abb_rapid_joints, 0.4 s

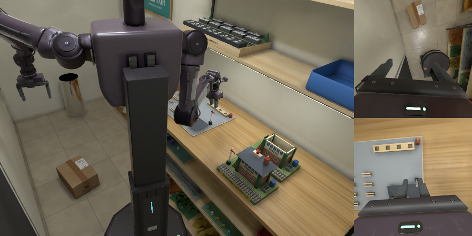R joints -17 -8 41 116 10 -84 21, 286 -489 148, 11 -24 -97, -95 -32 -3, 27. L joints -48 121 12 95 -48 16 118, 437 462 242, 0 0 -100, 0 -100 0, 110. Torso joints 930. Base. Camera -808 142 941, 76 -28 -59, -31 -95 5
T_ROB_R: MoveAbsJ [-16.9,-8.1,41.1,115.8,9.5,-83.8,21.2], vmax, fine, tool0;
T_ROB_R: g_MoveTo 27.2;
T_ROB_L: MoveAbsJ [-48.3,121.0,12.3,95.4,-48.2,16.5,118.4], vmax, fine, tool0;
T_ROB_L: g_MoveTo 110.0;
Set_torso [929.6];
Set_base [0.0,0.0,0.0];

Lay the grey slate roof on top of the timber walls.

T_ROB_R: MoveAbsJ [-30.3,5.1,14.7,117.6,22.1,-77.9,39.7], vmax, fine, tool0;
T_ROB_L: MoveAbsJ [-48.5,121.1,12.4,95.2,-48.1,16.6,118.5], vmax, fine, tool0;
